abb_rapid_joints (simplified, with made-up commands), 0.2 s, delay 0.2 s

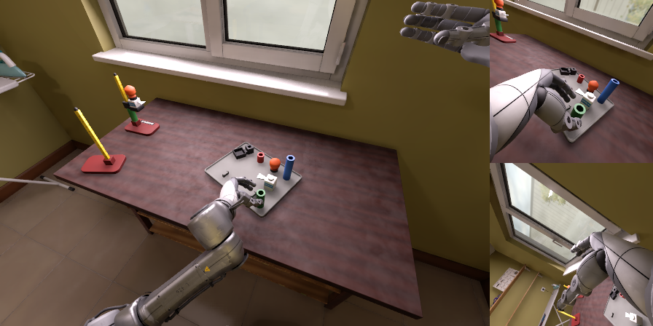R joints 23 68 8 115 -73 35 -105, 536 -239 540, 12 99 8, 99 -12 -2, 104, tips 9 -10 133, 25 112 135, 7 113 135, -11 113 131. L joints 7 14 -46 125 -20 -70 102, 530 13 80, 39 -67 -64, -86 -50 0, 45, tips 14 -20 134, 25 -81 136, 7 -81 135, -11 -43 71. Torso joints 721. Base. Camera 134 6 622, 69 7 -72, 9 -100 0
T_ROB_R: MoveAbsJ [23.0,67.7,8.2,114.9,-72.9,35.2,-105.3], v10, fine, tool0;
T_ROB_R: g_MoveTo 103.7;
T_ROB_R: Set_thumb [8.8,-10.0,133.1];
T_ROB_R: Set_index [24.9,112.2,134.9];
T_ROB_R: Set_middle [6.5,112.7,135.4];
T_ROB_R: Set_ring [-11.4,113.1,131.4];
T_ROB_L: MoveAbsJ [6.5,14.3,-46.4,124.8,-20.3,-69.8,101.6], v10, fine, tool0;
T_ROB_L: g_MoveTo 44.8;
T_ROB_L: Set_thumb [13.6,-20.4,134.4];
T_ROB_L: Set_index [25.3,-81.4,135.6];
T_ROB_L: Set_middle [7.2,-81.3,135.5];
T_ROB_L: Set_ring [-10.6,-43.3,71.0];
Set_torso [721.5];
Set_base [0.0,0.0,0.0];

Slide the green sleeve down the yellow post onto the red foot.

T_ROB_L: MoveAbsJ [6.0,12.6,-46.8,119.8,-22.3,-65.7,102.8], v100, fine, tool0;
T_ROB_L: g_MoveTo 44.9;
T_ROB_L: Set_thumb [14.0,-20.1,134.5];
T_ROB_L: Set_ring [-10.6,-43.6,70.6];
